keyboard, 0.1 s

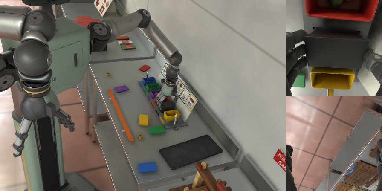R -204 553 550, 0 100 0, 63 -1 77, 126, tips 0 -75 145, 23 74 147, 0 74 147, -23 74 147. L 257 1031 1372, 1 100 0, 93 -1 36, 84, tips 0 54 144, 23 -48 146, 0 -48 146, -23 -48 146. Base. Camera 1101, 6 58 81, 99 -11 0

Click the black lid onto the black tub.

L> x15
